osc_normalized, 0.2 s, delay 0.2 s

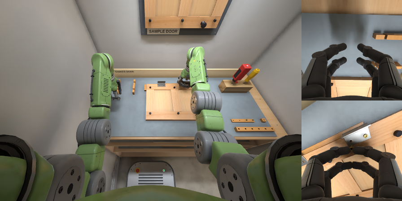R 656 -247 57, -1 0 -100, -38 -92 0, 3, tips 19 -9 131, 18 9 131, -18 6 130, -18 -6 130. L 535 219 102, 0 0 -100, 100 0 0, 22, tips 19 19 146, 18 -19 147, -18 -20 147, -18 20 146. Base. Head 0 56. Camera 107 1 681, 56 0 -83, 0 -100 0

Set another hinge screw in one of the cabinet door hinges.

[0.000, 0.000, 0.000, 0.000, 0.000, 0.000, 1.00, 0.000, 0.000, 0.000, 0.000, 0.000, 0.000, 0.000, 0.000, 0.000, 0.000, 0.000, 0.000, 0.000, 0.000, 0.000, 0.000, 0.000, 0.000, 0.64, 0.000, 0.000, 0.000, 0.000, 0.000, 0.000, 0.000, 0.000, 0.000, 0.000, 0.000, 0.000, 0.000, 0.000, 0.000, 0.000, 0.000]
